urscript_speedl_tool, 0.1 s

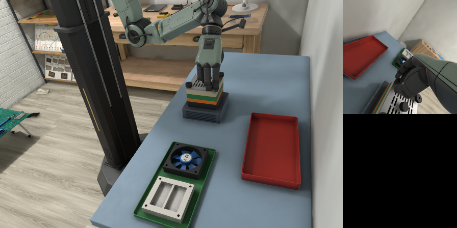R 95 470 782, 0 100 0, -32 0 -95, 17, tips 20 39 148, 30 75 150, 8 74 149, -13 48 78. Camera 623, -7 60 80, 99 12 0

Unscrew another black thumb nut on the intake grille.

speedl(in_tool([0.000, 0.000, 0.000, -0.01, 0.03, -1.50]), a=5)
rq_move(255)
set_thumb([0.000, 0.000, 0.000])
set_index([0.000, 0.000, 0.000])
set_middle([0.000, 0.000, 0.000])
set_ring([0.000, 0.000, -0.011])
